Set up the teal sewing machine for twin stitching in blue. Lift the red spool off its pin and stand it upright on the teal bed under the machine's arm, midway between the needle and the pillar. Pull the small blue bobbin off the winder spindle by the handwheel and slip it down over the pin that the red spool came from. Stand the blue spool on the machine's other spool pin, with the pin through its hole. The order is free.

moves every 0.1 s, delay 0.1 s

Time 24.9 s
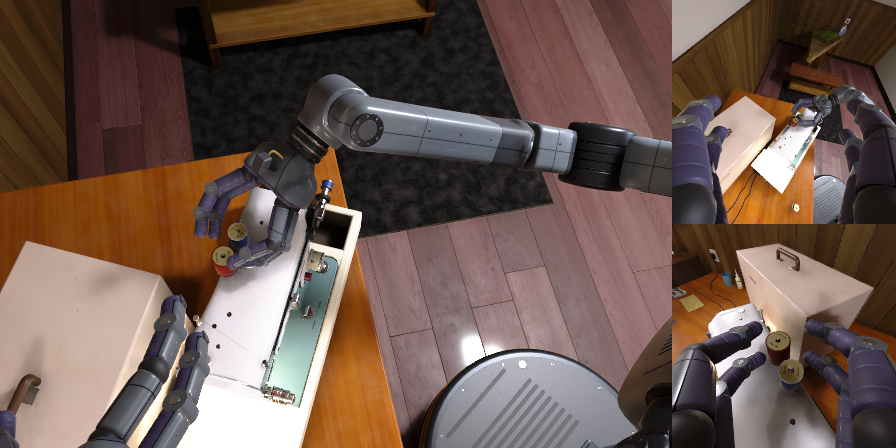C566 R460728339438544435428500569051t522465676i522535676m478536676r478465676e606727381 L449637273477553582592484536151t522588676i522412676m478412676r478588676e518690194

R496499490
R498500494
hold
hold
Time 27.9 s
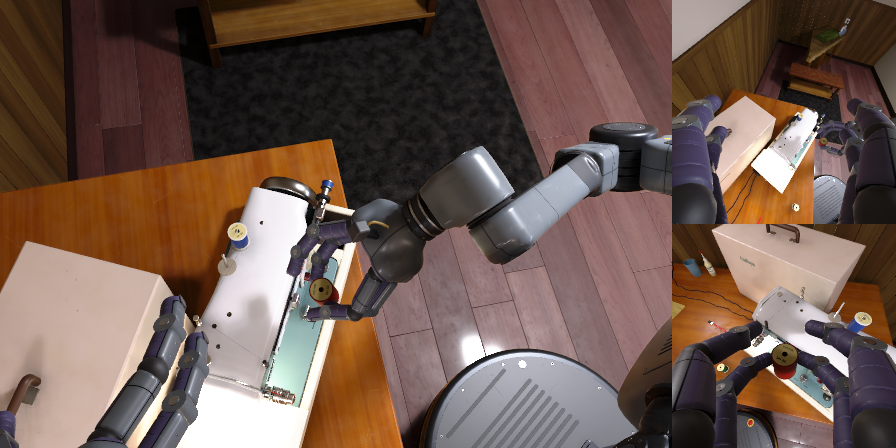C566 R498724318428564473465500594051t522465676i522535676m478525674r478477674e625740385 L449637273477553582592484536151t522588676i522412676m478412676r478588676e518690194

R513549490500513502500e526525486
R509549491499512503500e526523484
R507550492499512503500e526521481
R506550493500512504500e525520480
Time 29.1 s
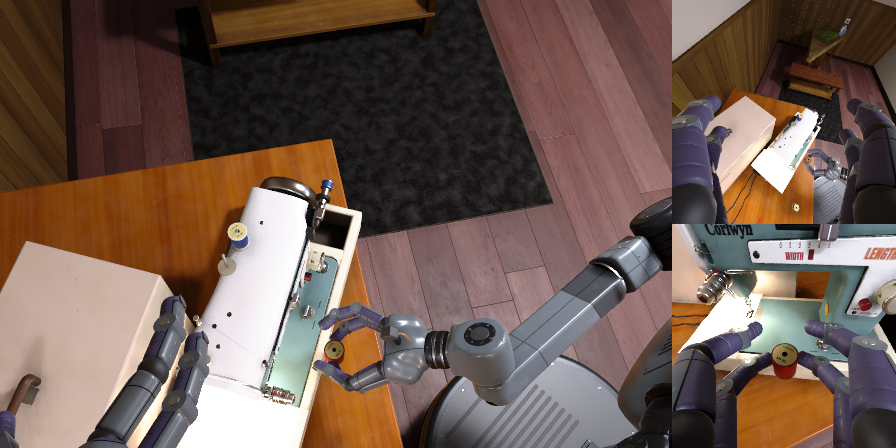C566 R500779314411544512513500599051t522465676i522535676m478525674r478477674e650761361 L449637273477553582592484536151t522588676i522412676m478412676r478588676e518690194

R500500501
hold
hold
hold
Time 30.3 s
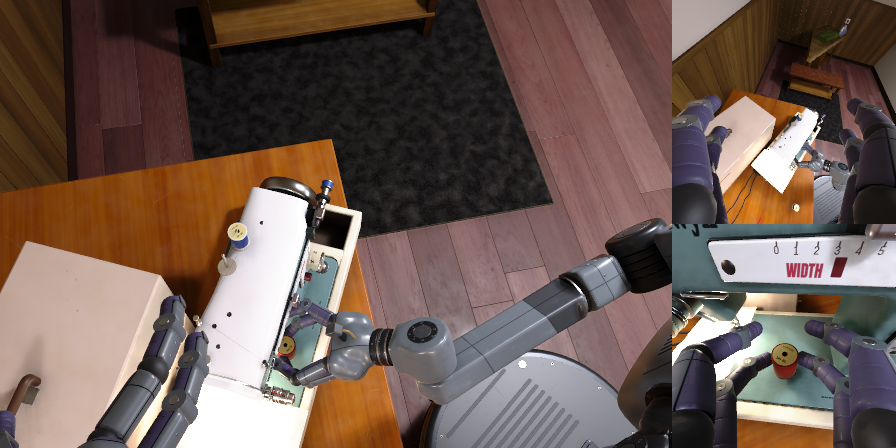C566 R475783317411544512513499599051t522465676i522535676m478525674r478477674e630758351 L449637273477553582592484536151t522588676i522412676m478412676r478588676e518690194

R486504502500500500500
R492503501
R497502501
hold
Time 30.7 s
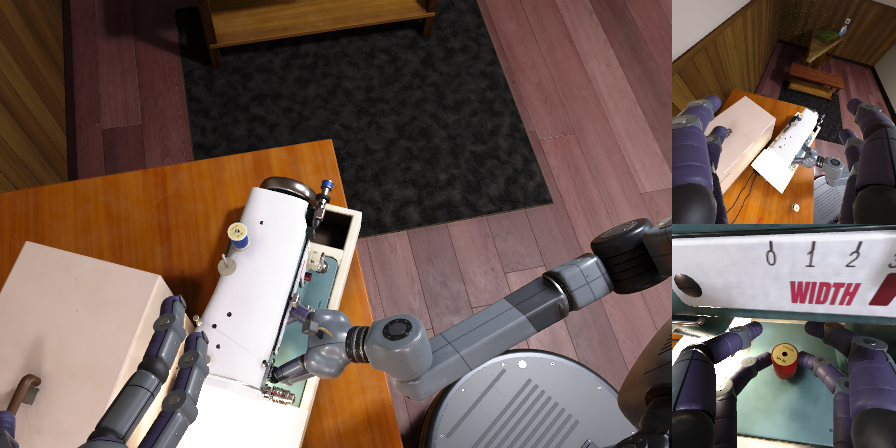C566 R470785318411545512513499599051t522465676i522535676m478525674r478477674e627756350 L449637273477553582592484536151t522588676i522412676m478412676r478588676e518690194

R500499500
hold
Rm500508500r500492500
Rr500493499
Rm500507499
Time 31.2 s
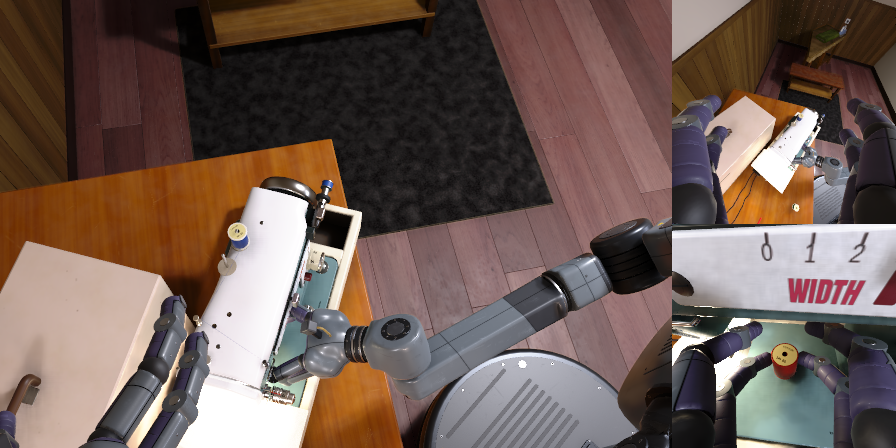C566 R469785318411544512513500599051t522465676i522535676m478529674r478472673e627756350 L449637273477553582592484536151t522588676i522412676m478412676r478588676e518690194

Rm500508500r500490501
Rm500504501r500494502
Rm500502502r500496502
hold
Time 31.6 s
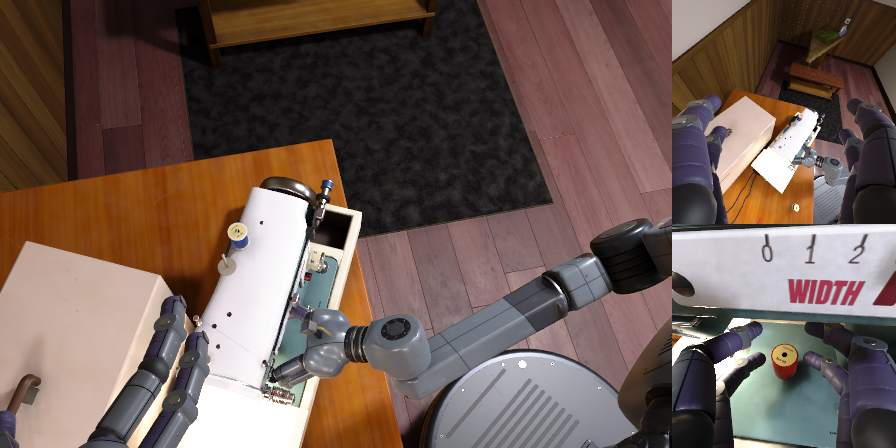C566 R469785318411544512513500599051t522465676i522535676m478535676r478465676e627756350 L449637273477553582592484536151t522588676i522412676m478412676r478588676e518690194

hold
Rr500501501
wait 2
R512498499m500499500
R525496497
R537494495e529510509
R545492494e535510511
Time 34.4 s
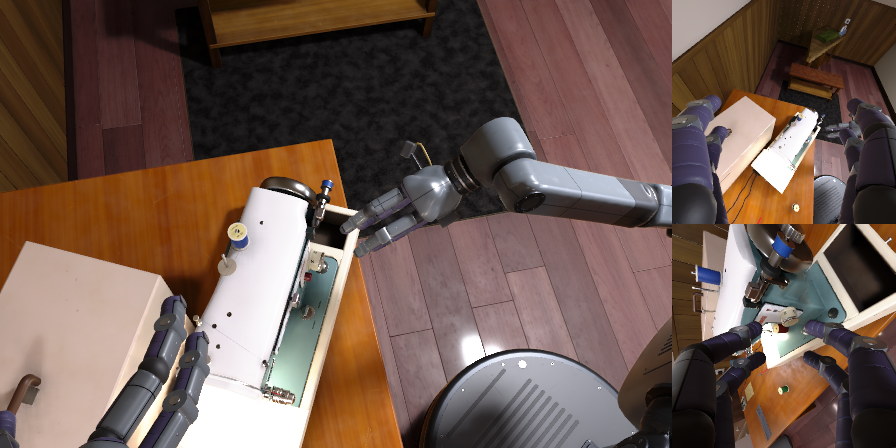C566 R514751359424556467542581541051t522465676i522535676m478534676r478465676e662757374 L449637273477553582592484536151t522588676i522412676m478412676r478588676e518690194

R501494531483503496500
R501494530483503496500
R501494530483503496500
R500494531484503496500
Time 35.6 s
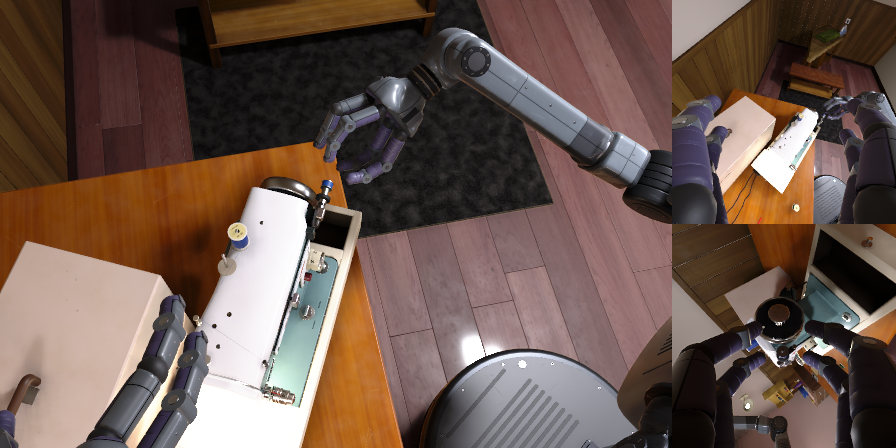C566 R501748389427541445556582487051t522465676i522535676m478534676r478465676e643751381 L449637273477553582592484536151t522588676i522412676m478412676r478588676e518690194

hold
hold
R497502494499500500500t500504500i500495500m500496500r500504500
R493503488t500505500r500505500
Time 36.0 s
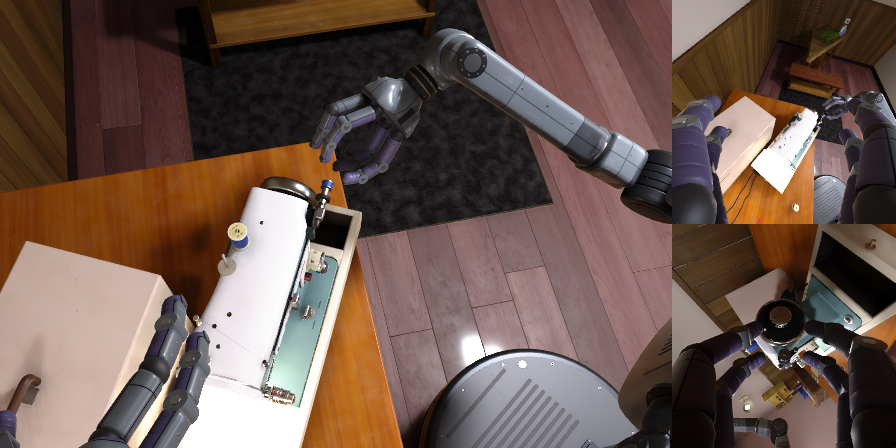C566 R500748389427541445555582487051t522465676i522535676m478534676r478465676e643751380 L450637273477553582592484536151t522588676i522412676m478412676r478588676e518690194

R492503486t500505500i500495500m500495500r500505500
R494502487t500501500i500499500m500499500r500501500
R496501490t500506499i500490498m500491498r500510498
R498501493t500502500i500497500m500498500r500502500
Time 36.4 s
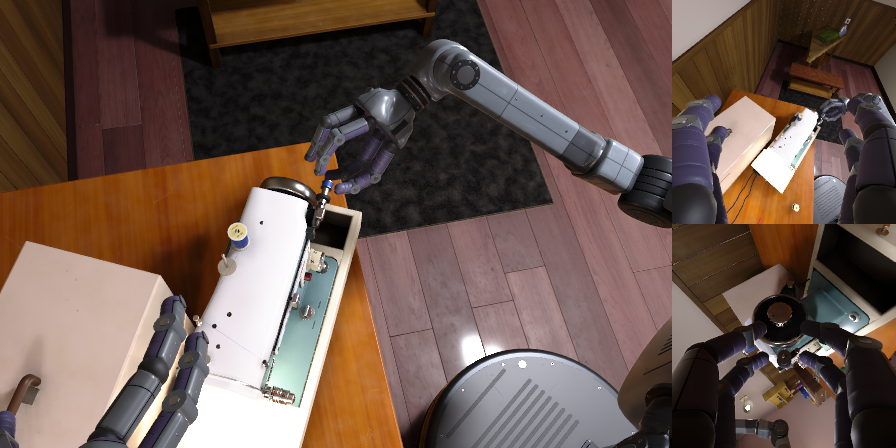C566 R497749383427540445556582487041t522470676i522530676m478530676r478470676e641752378 L449637273477553582592484536151t522588676i522412676m478412676r478588676e518690194

R499501496t500506499i500492498m500492499r500508498
R500500498t500499501i500502501m500502501r500498501
Ri500503501
Ri500504501r500496501
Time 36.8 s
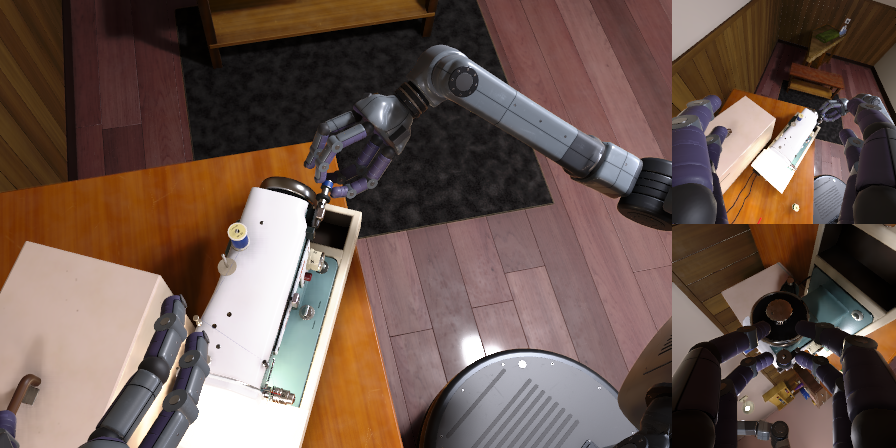C566 R497749382427540445556582486030t522475675i522524675m478524675r478476675e641752378 L449637273477553582592484536151t522588676i522412676m478412676r478588676e518690194

Rt500499500m500494501r500506501
Rm500487496r500513496
Rm500487496r500513496
Rm500487495r500513495
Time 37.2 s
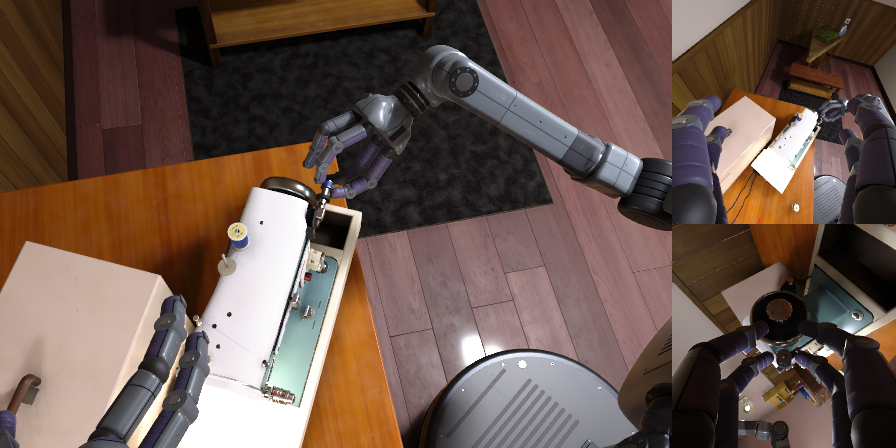C566 R497749382427540445556582486036t522472676i522528676m478518674r478482674e641752378 L449637273477553582592484536151t522588676i522412676m478412676r478588676e518690194

Rm500487495r500513495
hold
hold
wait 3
R501500504
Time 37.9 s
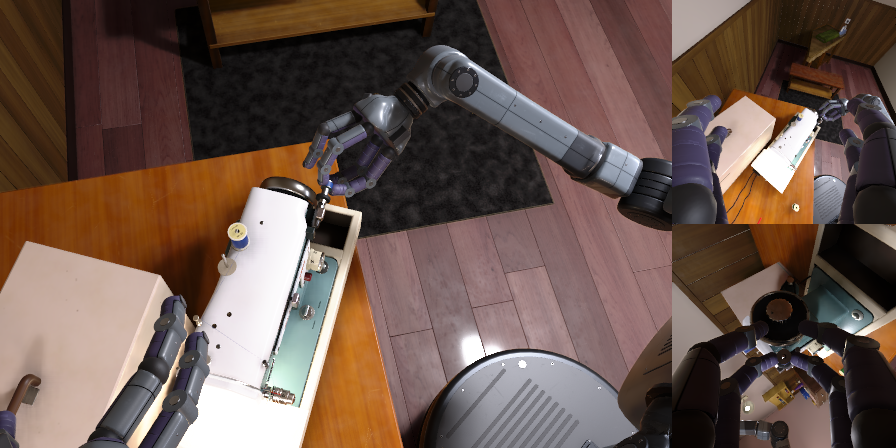C566 R497749382427540445556582486036t522472676i522528676m478517673r478483674e641752378 L449637273477553582592484536151t522588676i522412676m478412676r478588676e518690194

R502500508
R503500510
R503501511
R503501512
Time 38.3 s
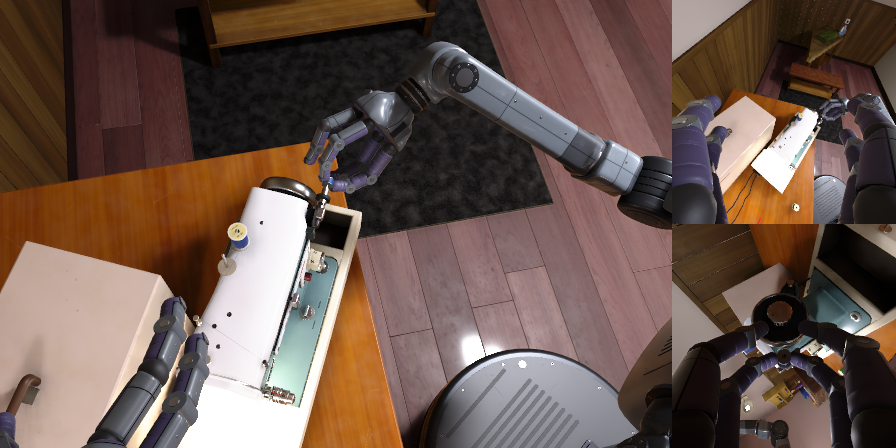C566 R498749385427540445555582486036t522472676i522528676m478515673r478484673e641751379 L449637273477553582592484536151t522588676i522412676m478412676r478588676e518690194

R503500512
R502500510
R502500509
hold
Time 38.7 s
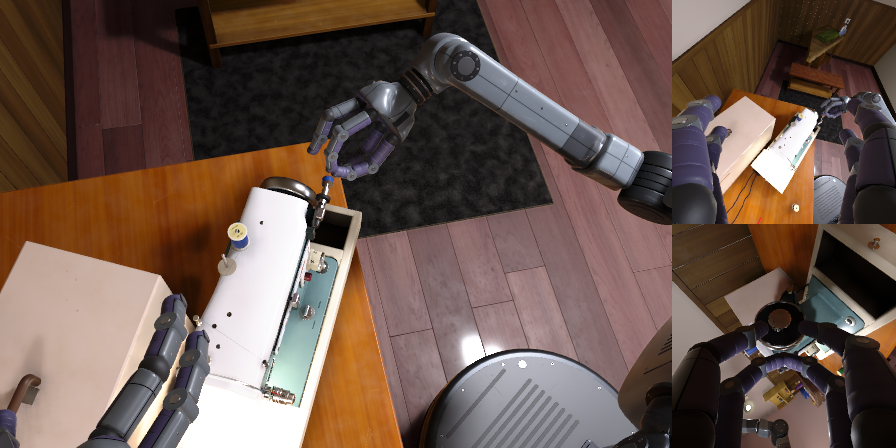C566 R499749390427540445555582486036t522472676i522528676m478508670r478492671e642751380 L449637273477553582592484536151t522588676i522412676m478412676r478588676e518690194

R501500502
hold
hold
Rt500499500i500502500m500507504r500491504
Rm500513505r500487505
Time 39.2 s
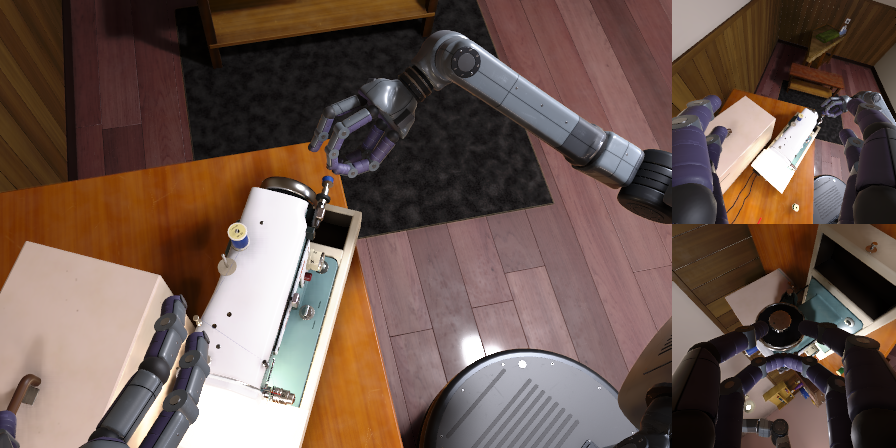C566 R499749390427540445555582486036t522472676i522528676m478508670r478491671e642750381 L449637273477553582592484536151t522588676i522412676m478412676r478588676e518690194

Rt500499500i500501500m500513505r500488504
Rm500511503r500490502
Rm500510502r500491501
Rm500508501r500492501
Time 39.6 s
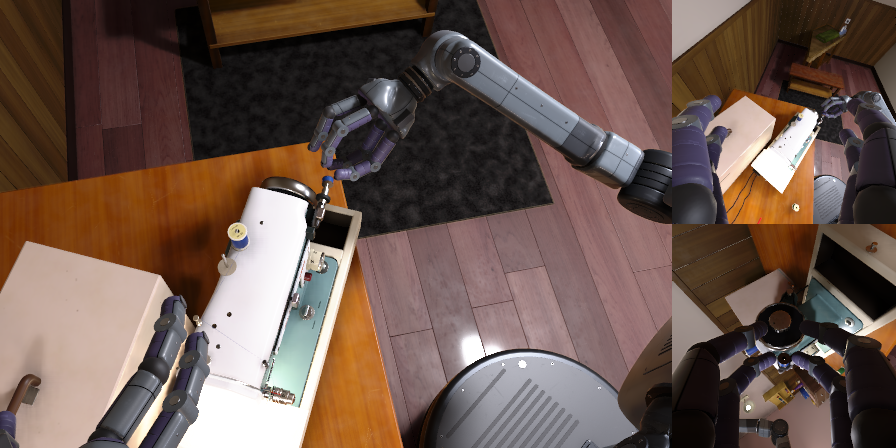C566 R499749390427540445555582486039t522471676i522529676m478522676r478477675e642750381 L449637273477553582592484536151t522588676i522412676m478412676r478588676e518690194

hold
hold
Rr500499500
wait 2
R498501496497496500500
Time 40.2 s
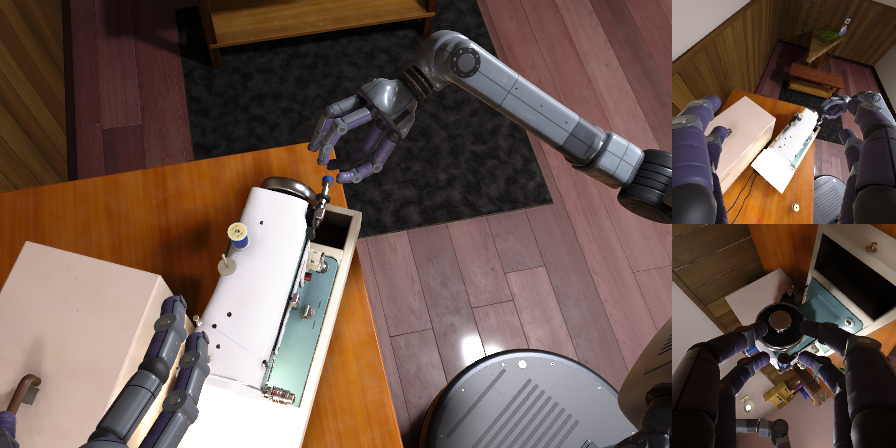C566 R499749390427540445556582486039t522471676i522529676m478529676r478471676e642750381 L449637273477553582592484536151t522588676i522412676m478412676r478588676e518690194

R495501492494492501500
R494501490494491502500
R495501490495492501500
R496500491497495500500
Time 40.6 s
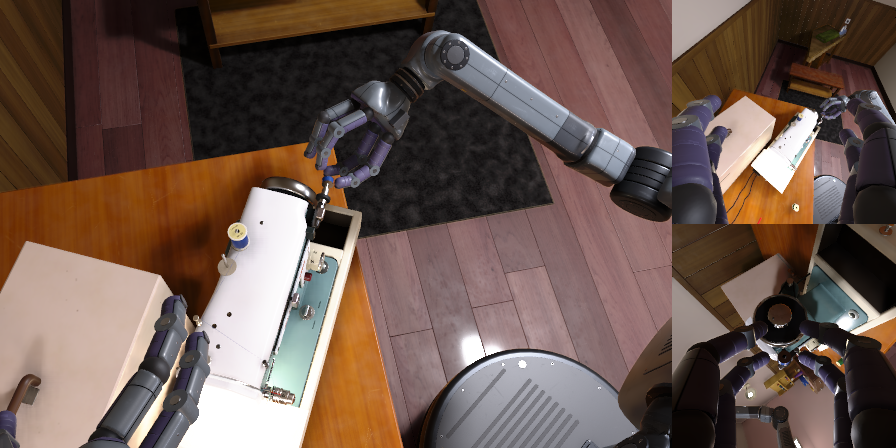C566 R497750386433535434556582486039t522471676i522529676m478529676r478471676e635748381 L449637273477553582592484536151t522588676i522412676m478412676r478588676e518690194

R498499492
R500500495
hold
hold
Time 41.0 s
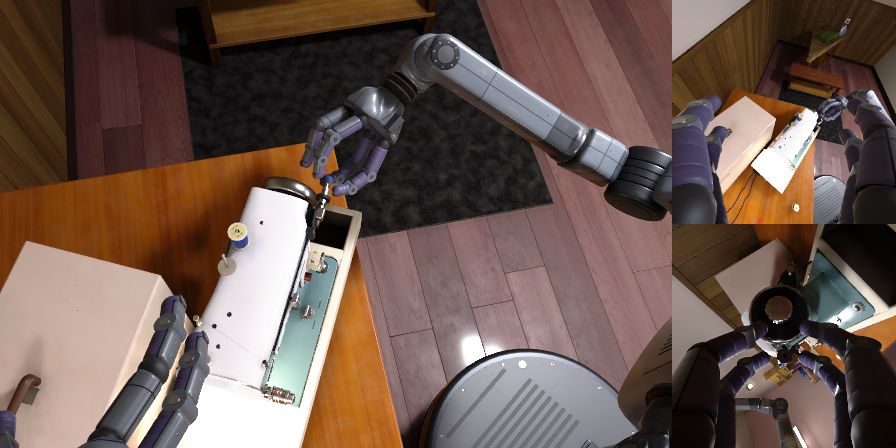C566 R496750383435534432556582487039t522471676i522529676m478529676r478471676e635748381 L450637273477553582592484536151t522588676i522412676m478412676r478588676e518690194

hold
Rm500492500r500506501
R500500500m500487496r500513496
Rm500487496r500513496
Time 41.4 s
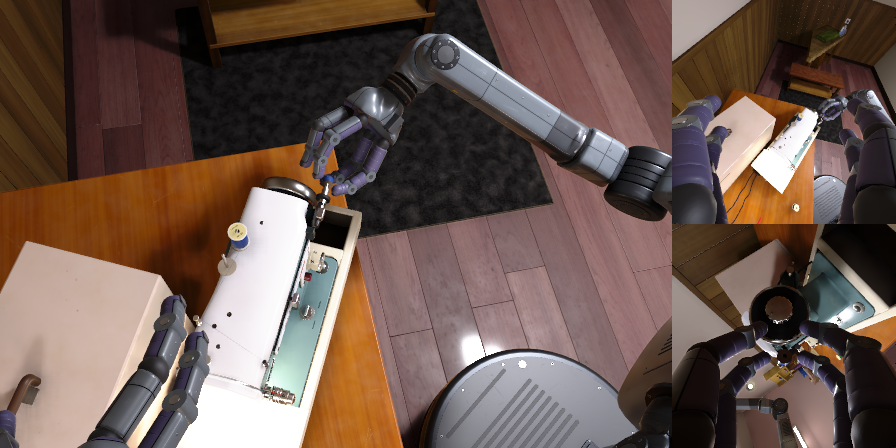C566 R496750383435534432556582487039t522471676i522529676m478525676r478474677e635748381 L449637273477553582592484536151t522588676i522412676m478412676r478588676e518690194

Rm500487496r500513496
Rm500487495r500513495
hold
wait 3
R501500504
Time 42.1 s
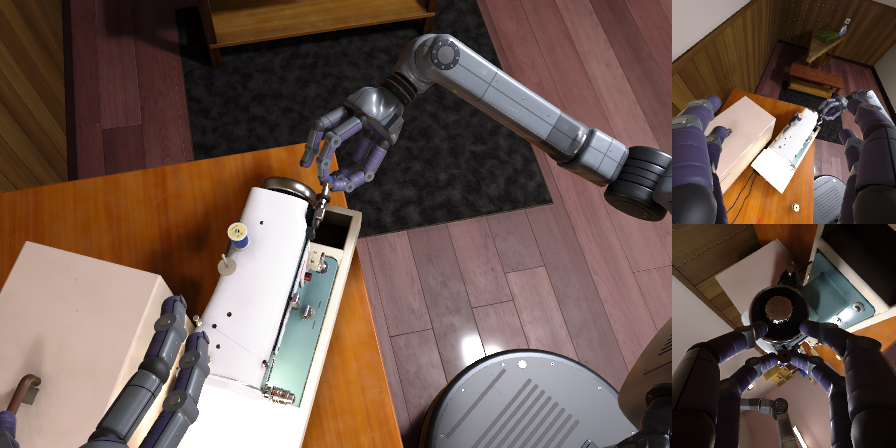C566 R496750383435534432556582487039t522471676i522529676m478517673r478483673e635748381 L449637273477553582592484536151t522588676i522412676m478412676r478588676e518690194

R502500507
R502501510
R502501511
R502501511
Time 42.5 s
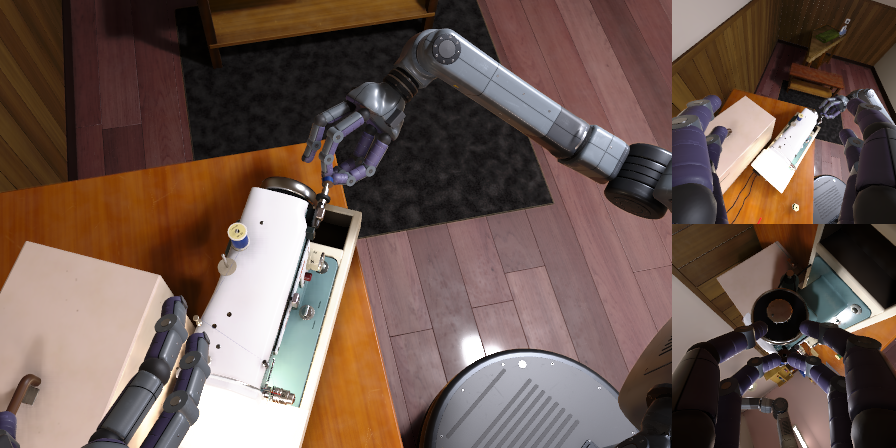C566 R497750387435533432556582486039t522471676i522529676m478510671r478489671e635747382 L450637273477553582592484536151t522588676i522412676m478412676r478588676e518690194

R503500510
R502499506
hold
hold
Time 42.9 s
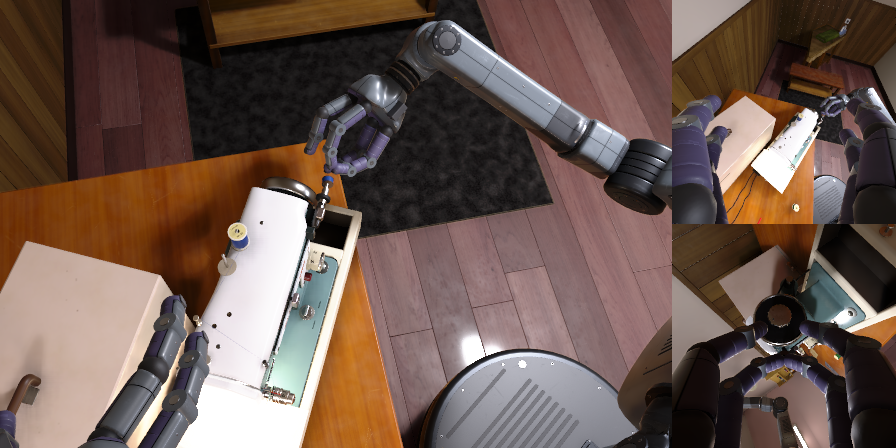C566 R498750390435534432556582487039t522471676i522529676m478508670r478491670e634746383 L450637273477553582592484536151t522588676i522412676m478412676r478588676e518690194

hold
Rm500508504r500492504
Rm500513505r500487505
Rm500513505r500487505
Rm500511503r500489503
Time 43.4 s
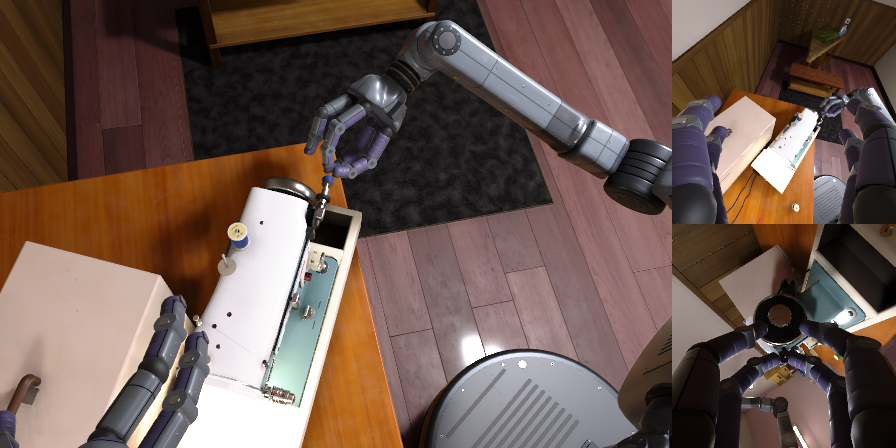C566 R498750390435534432556582487039t522471676i522529676m478519674r478481674e634746383 L449637273477553582592484536151t522588676i522412676m478412676r478588676e518690194

Rm500510502r500490502
hold
Rr500496500
Rm500502500
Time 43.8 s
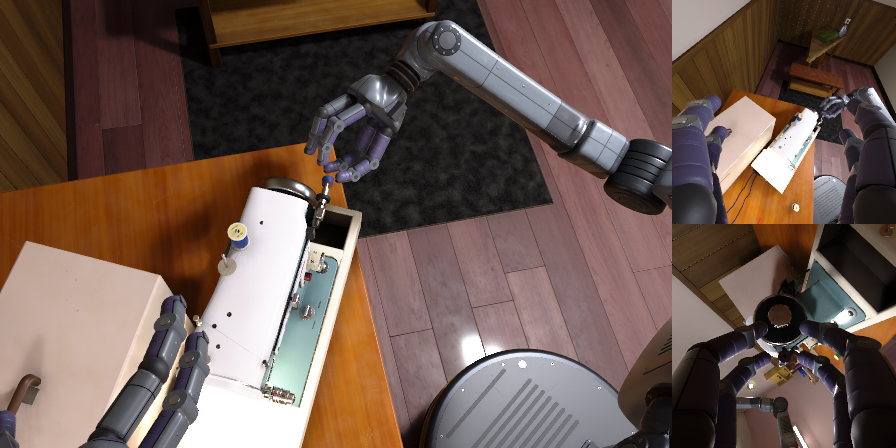C566 R498750390435534432556582487039t522471676i522529676m478529676r478471676e634746383 L449637273477553582592484536151t522588676i522412676m478412676r478588676e518690194

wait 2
R497500492499500501500
R494501484
R495501484
R497500488
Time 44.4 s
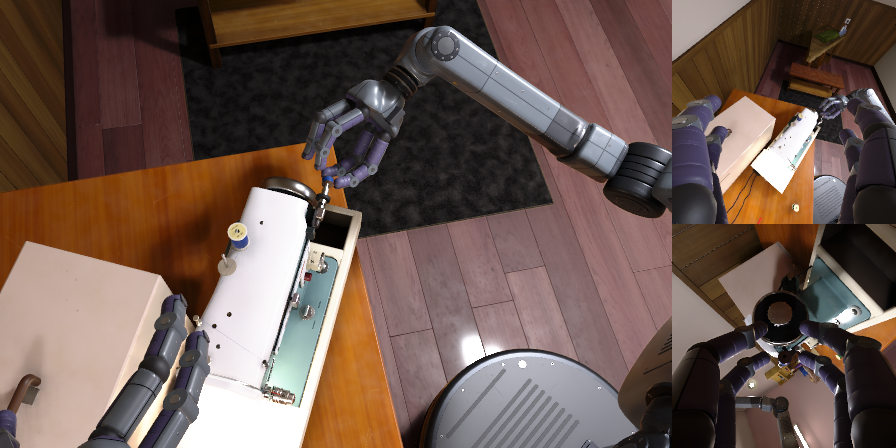C566 R496750385435532432556582486039t522471676i522529676m478529676r478471676e634748381 L449637273477553582592484536151t522588676i522412676m478412676r478588676e518690194

R499500494500499500500
hold
hold
hold
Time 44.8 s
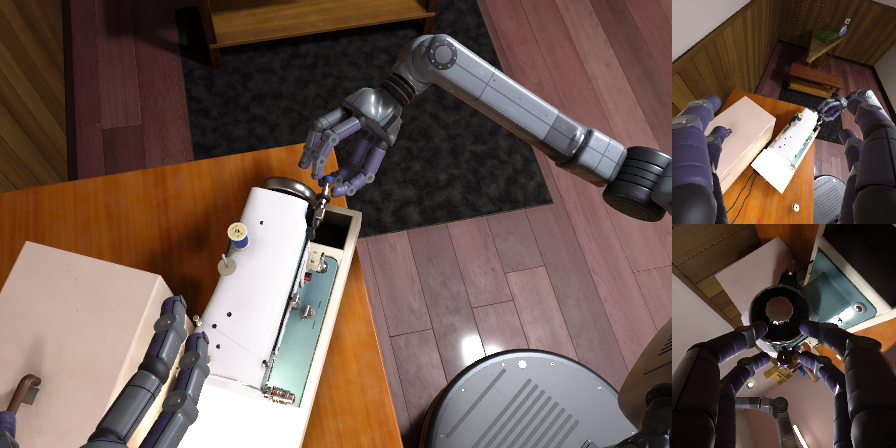C566 R496750383435533431556582486039t522471676i522529676m478529676r478471676e634748380 L449637273477553582592484536151t522588676i522412676m478412676r478588676e518690194

Rm500492500r500507501
Rm500487496r500513496
Rm500487496r500513496
Rm500487496r500513496
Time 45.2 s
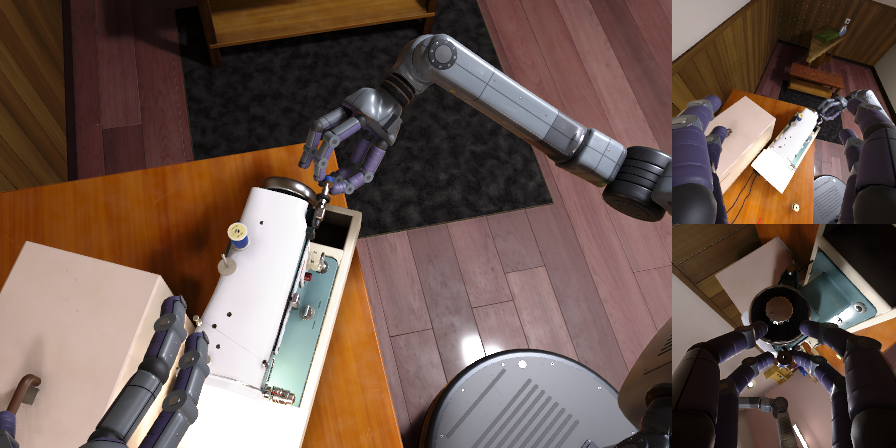C566 R496750383435532431556582486039t522471676i522529676m478518674r478481674e634748380 L449637273477553582592484536151t522588676i522412676m478412676r478588676e518690194

Rm500487495r500513495
hold
hold
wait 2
R501499500503504499500
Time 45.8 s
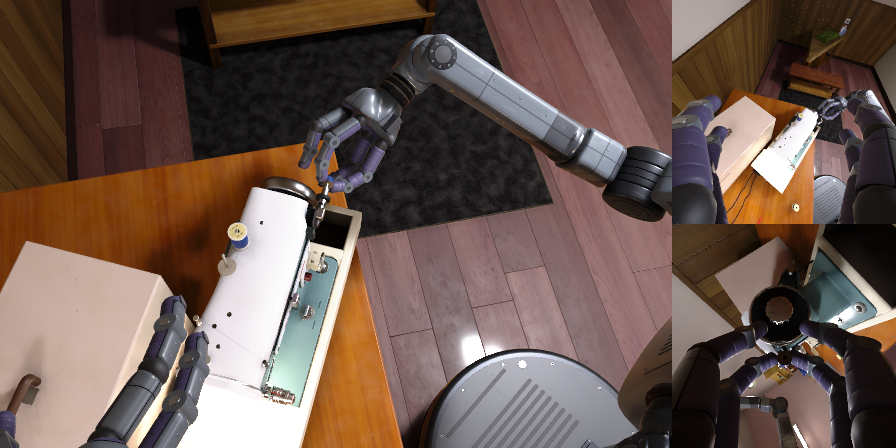C566 R496750383435532431556582486039t522471676i522529676m478517673r478483673e634748380 L449637273477553582592484536151t522588676i522412676m478412676r478588676e518690194

R502498499506507499500
R504497498508509498500
R504497498509510498500
R503497498508509498500
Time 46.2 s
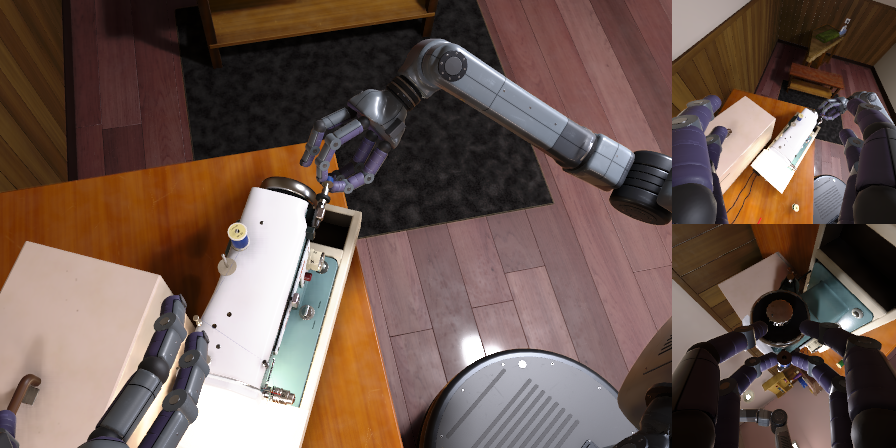C566 R496750383429540442556582488039t522471676i522529676m478517673r478482673e640751379 L449637273477553582592484536151t522588676i522412676m478412676r478588676e518690194

R502498498506507499500
R501498498
hold
R500499499500500500500
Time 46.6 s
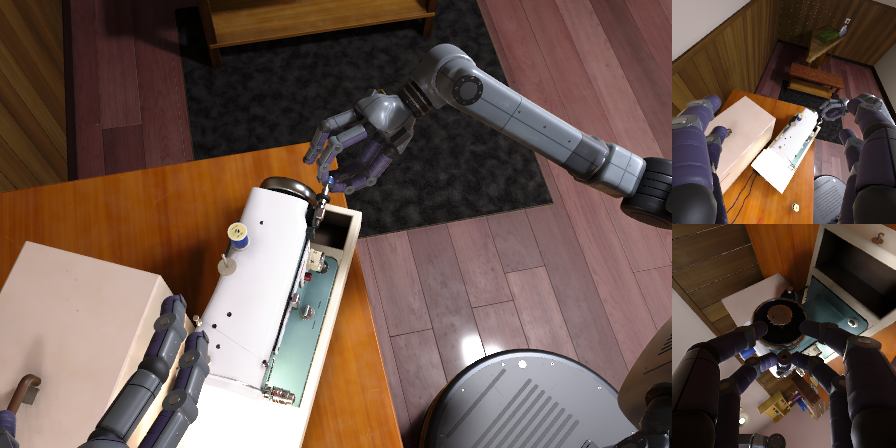C566 R497749383425545452556582489039t522471676i522529676m478517673r478483673e643752378 L449637273477553582592484536151t522588676i522412676m478412676r478588676e518690194

hold
R500500499
R500500501
R500500502
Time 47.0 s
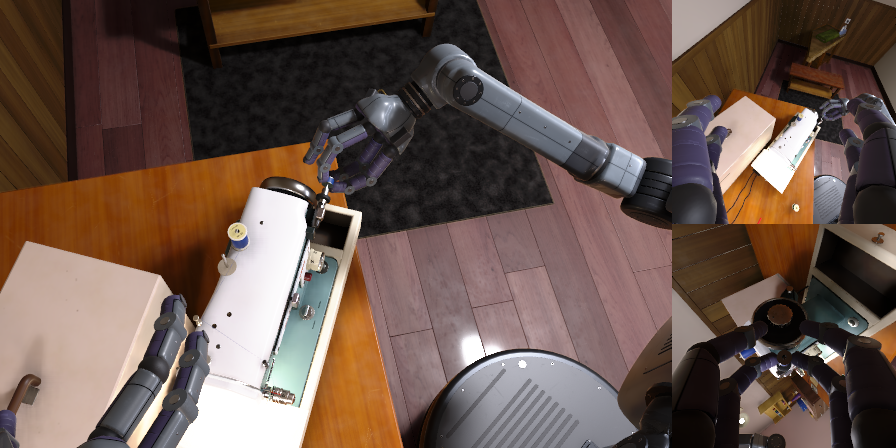C566 R497749383425545452556582489039t522471676i522529676m478517673r478483673e643752378 L449637273477553582592484536151t522588676i522412676m478412676r478588676e518690194

R500500504
R501500505
hold
hold
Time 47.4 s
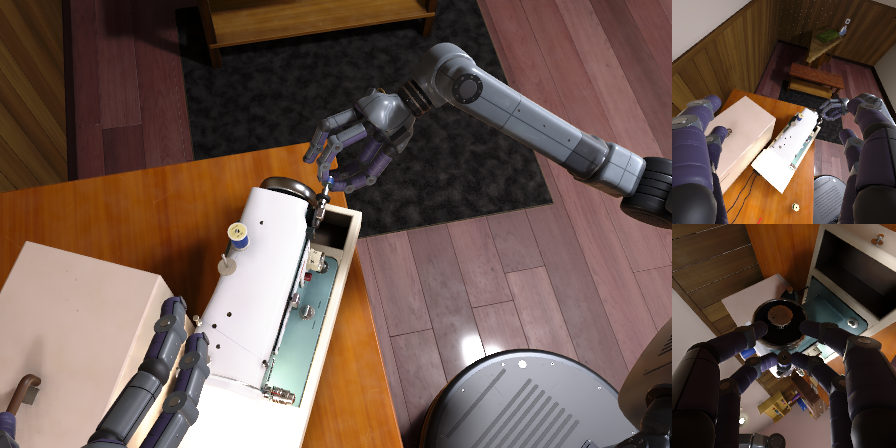C566 R497749384425545451556582489039t522471676i522529676m478517673r478483673e643752379 L449637273477553582592484536151t522588676i522412676m478412676r478588676e518690194

hold
R501500504
R502500506
hold
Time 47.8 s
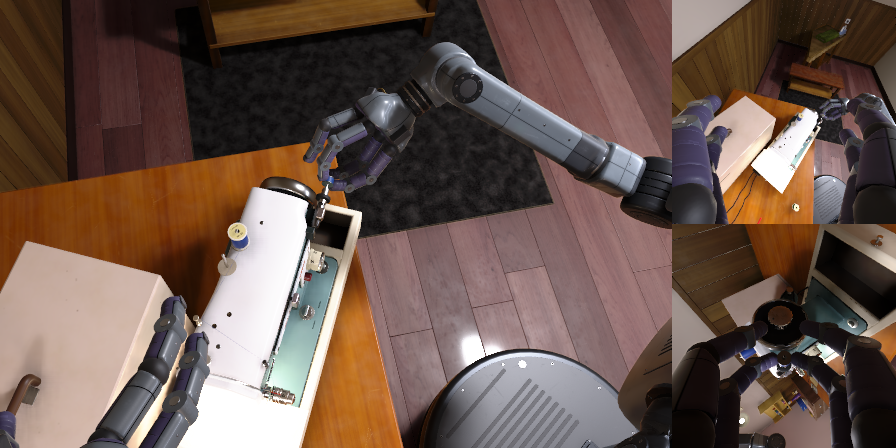C566 R497749384425545451556582489039t522471676i522529676m478517673r478483673e643752379 L449637273477553582592484536151t522588676i522412676m478412676r478588676e518690194

hold
hold
hold
R501500504
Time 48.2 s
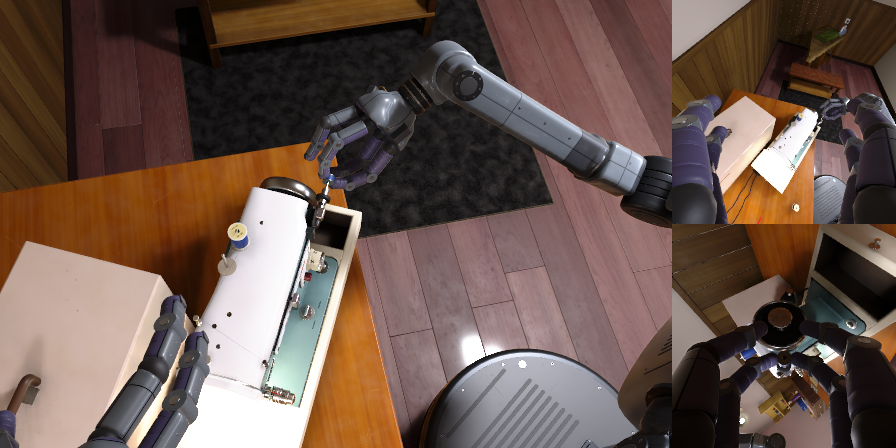C566 R497749385425545452556582489039t522471676i522529676m478517673r478483673e643752379 L449637273477553582592484536151t522588676i522412676m478412676r478588676e518690194

R502500506
R502500507
R502500508
R502500509
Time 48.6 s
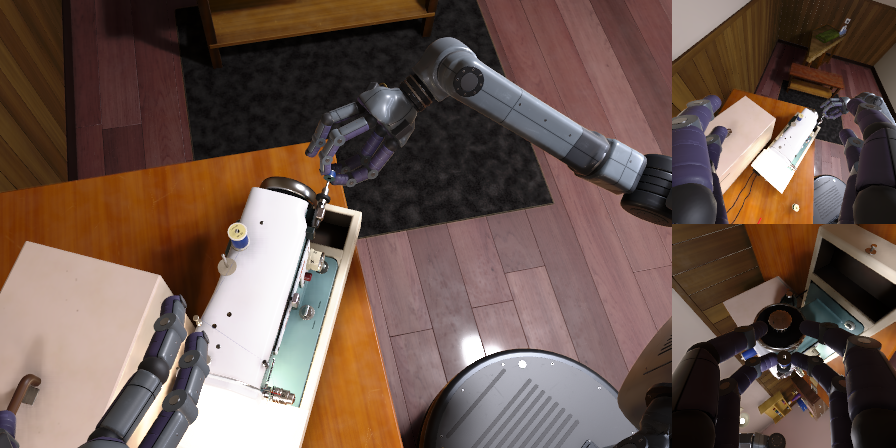C566 R498749388425545452556582489039t522471676i522529676m478517673r478483673e643751380 L449637273477553582592484536151t522588676i522412676m478412676r478588676e518690194

R503500509
hold
R501499502
R500499500
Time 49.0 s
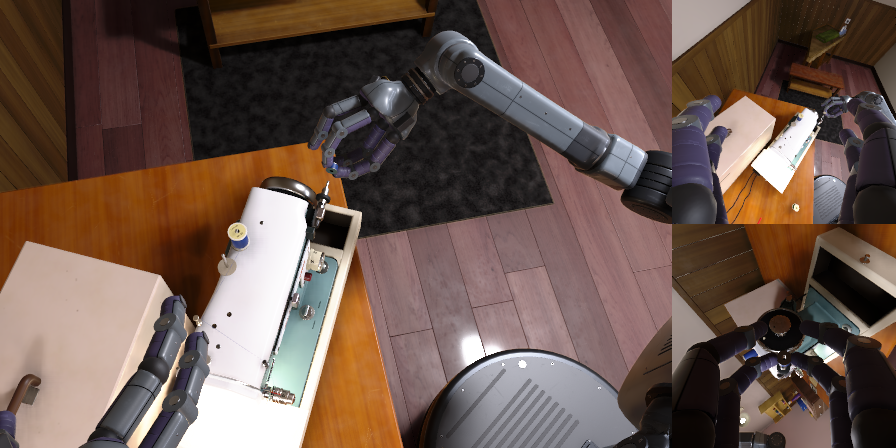C566 R499749391425545452556582489039t522471676i522529676m478517673r478483673e643751381 L449637273477553582592484536151t522588676i522412676m478412676r478588676e518690194

hold
R500498500501499500500
R500491501504496503500
R500483502508493506500
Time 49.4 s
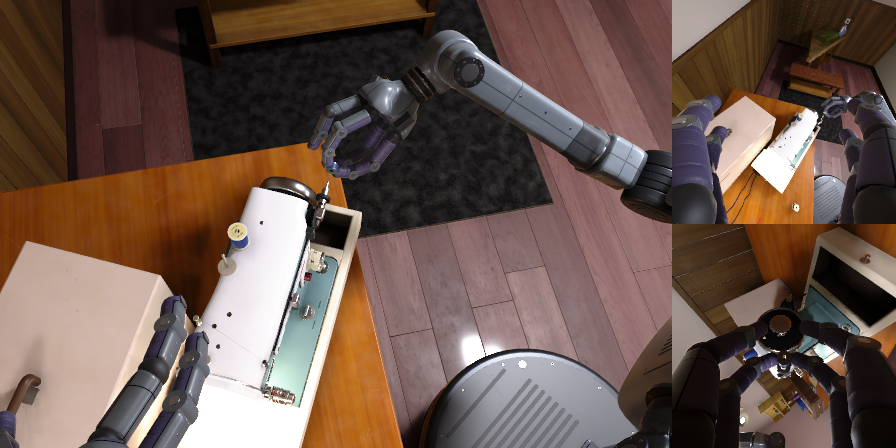C566 R499748391426545451556582491039t522471676i522529676m478517673r478483673e642750382 L449637273477553582592484536151t522588676i522412676m478412676r478588676e518690194

R500478501510491507500
R499475499512490508500
R498476497512489508500
R496477495512489509500
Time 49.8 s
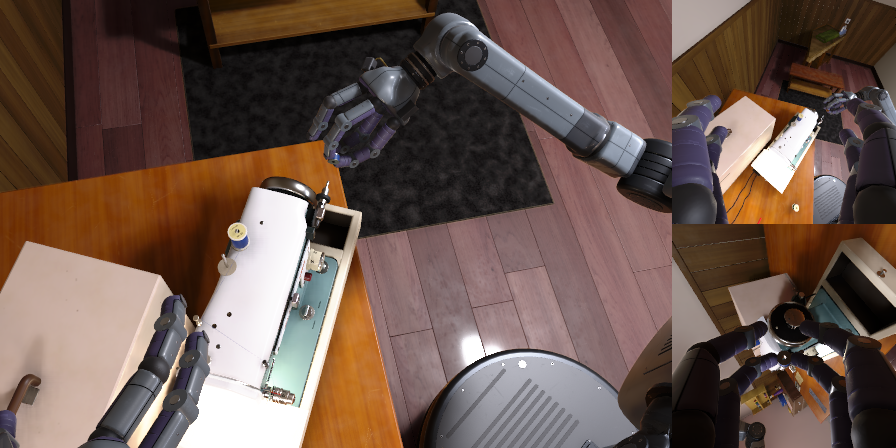C566 R498738391427545448546588513039t522471676i522529676m478517673r478483673e639746386 L449637273477553582592484536151t522588676i522412676m478412676r478588676e518690194

R494480492512489509500
R492482489512489509500
R490483486512489509500
R489485483512490508500
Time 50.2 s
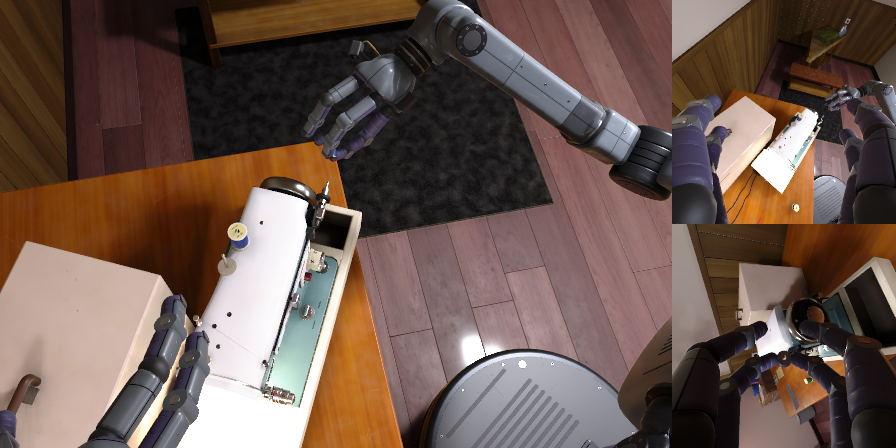C566 R495730387430545444529589536039t522471676i522529676m478517673r478483673e634742389 L449637273477553582592484536151t522588676i522412676m478412676r478588676e518690194

R488486481512490508500
R487487480513489509500
R486488479513489509500
R486487480512490509500
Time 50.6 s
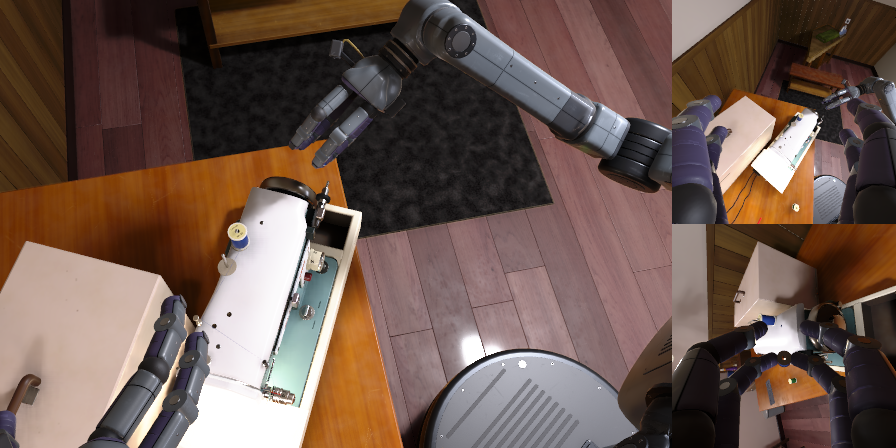C566 R490724378434547442509582556039t522471676i522529676m478517673r478483673e627738390 L449637273477553582592484536151t522588676i522412676m478412676r478588676e518690194

R487488480512490509500
R487488479512489509500
R487488479512489509500
R486490480512490508500
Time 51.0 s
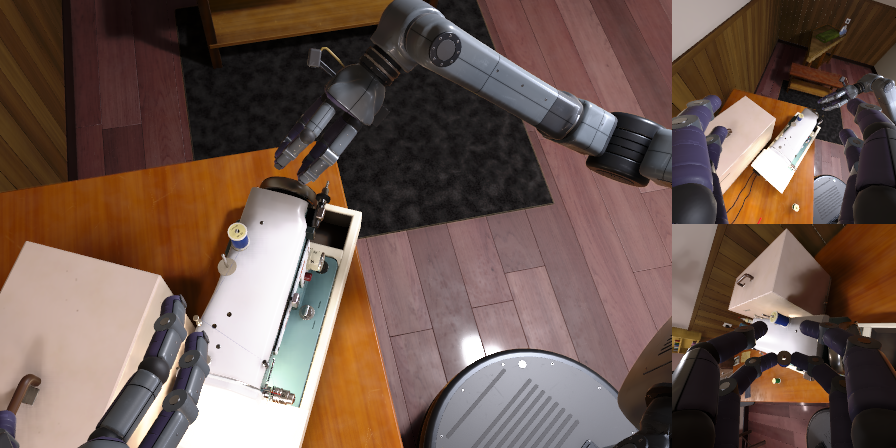C566 R484718368437549440487570570039t522471676i522529676m478517673r478483673e620733390 L449637273477553582592484536151t522588676i522412676m478412676r478588676e518690194

R486492480512490508500
R486492479512489509500
R485494479512489509500
R485495480512490509500
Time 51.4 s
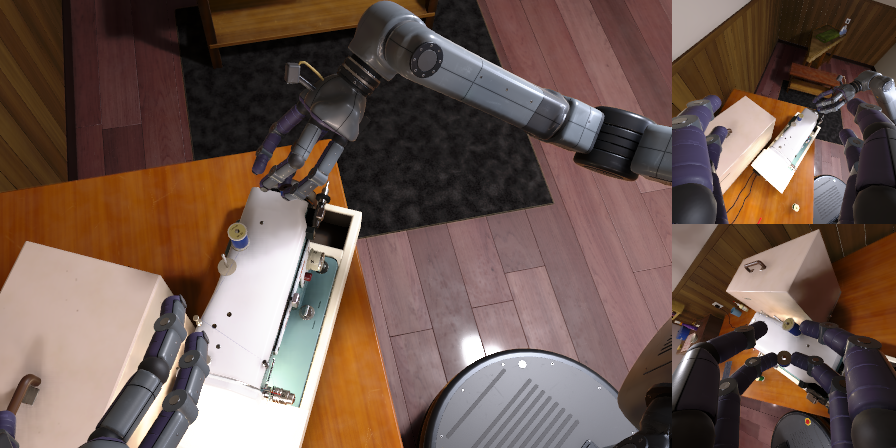C566 R477715359440552439466553578039t522471676i522529676m478517673r478483673e613727388 L449637273477553582592484536151t522588676i522412676m478412676r478588676e518690194

R485497479513490509500
R485498480513490509500
R485499480512489509500
R485500480512489509500
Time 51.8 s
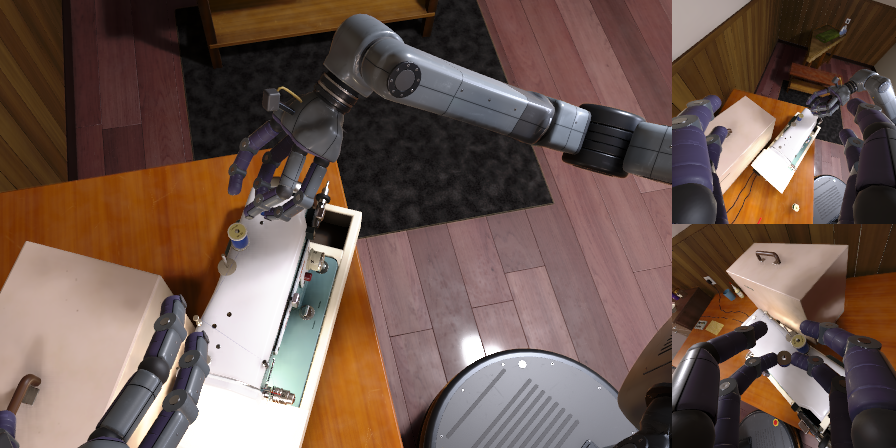C566 R470714350443556440447531579039t522471676i522529676m478517673r478483673e606722386 L449637273477553582592484536151t522588676i522412676m478412676r478588676e518690194

R484500480512490509500
R484502479512490508500
R483507480511491508500
R483512481509492507500e488490492
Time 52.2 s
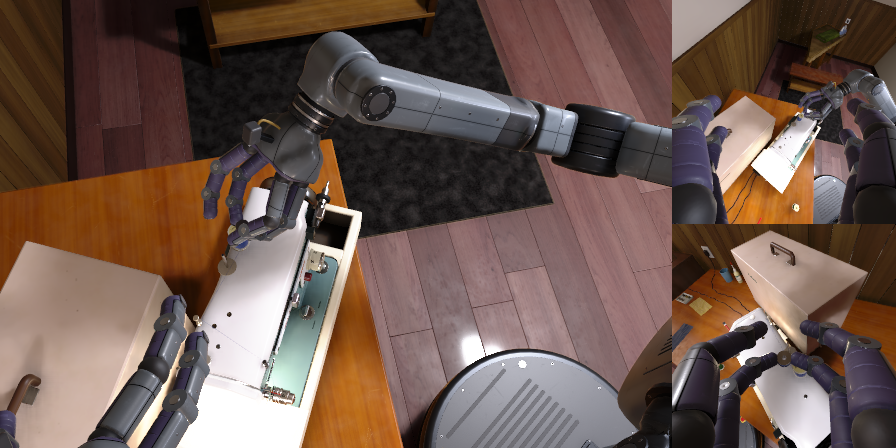C566 R464715341445559441433511574039t522471676i522529676m478517673r478483673e600718383 L449637273477553582592484536151t522588676i522412676m478412676r478588676e518690194

R486515487506495504500
R490515493
R496509497
hold
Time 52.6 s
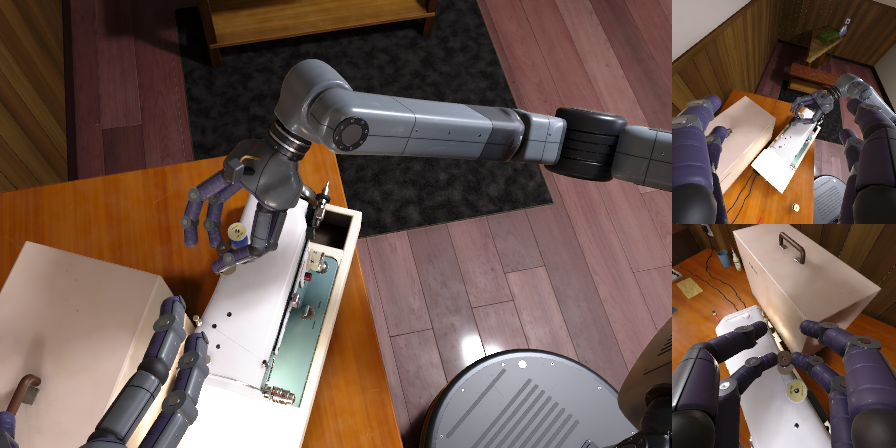C566 R457722335446561442427500568039t522471676i522529676m478517673r478483673e596715379 L449637273477553582592484536151t522588676i522412676m478412676r478588676e518690194

hold
hold
R500502500501500501500
R500504499501500502500
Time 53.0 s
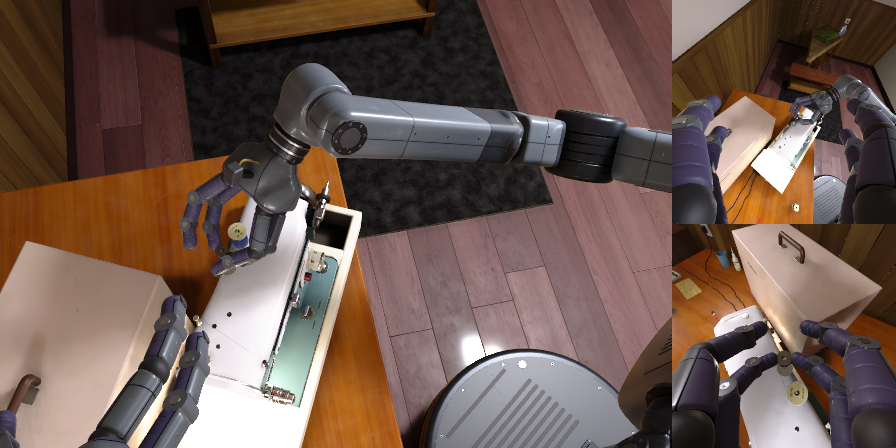C566 R458721335445561443427500569039t522471676i522529676m478517673r478483673e597716379 L449637273477553582592484536151t522588676i522412676m478412676r478588676e518690194

R500505499
R500506500
R501508500
R501512500
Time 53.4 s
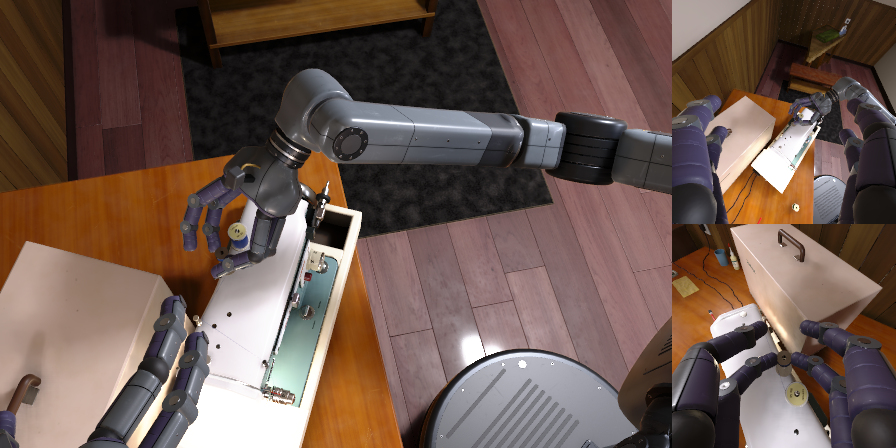C566 R457724335444560443427498569039t522471676i522529676m478517673r478483673e598718379 L449637273477553582592484536151t522588676i522412676m478412676r478588676e518690194

R500517500
R500521500
R500518501
R500511501
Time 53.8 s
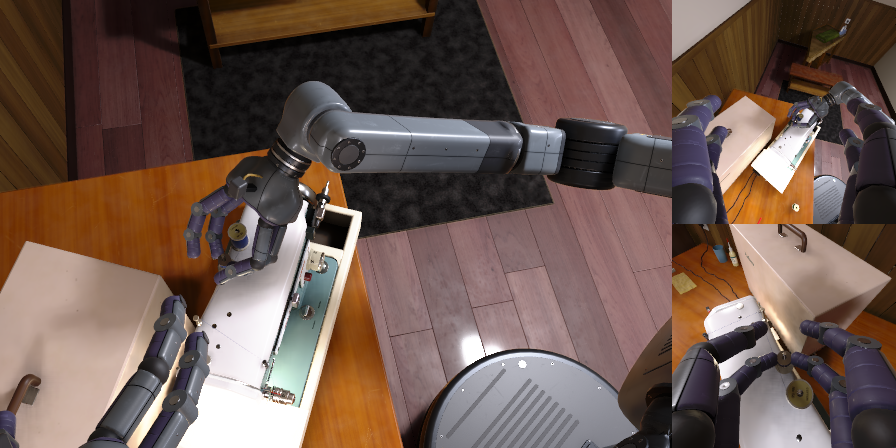C566 R457732335445560443427498569039t522471676i522529676m478517673r478483673e599721378 L449637273477553582592484536151t522588676i522412676m478412676r478588676e518690194

R501505500
hold
hold
R500501500
